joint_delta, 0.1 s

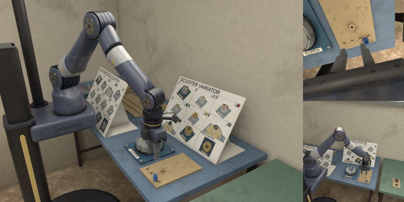R joints 68 54 75 0 51 -68, 251 -481 103, 0 1 -100, -1 -100 -1, 34. Torso joints 574. Base. Camera -159 -1182 639, 47 80 -37, 86 -51 -2

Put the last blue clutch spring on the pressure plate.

R523548442498508479500 B500500500
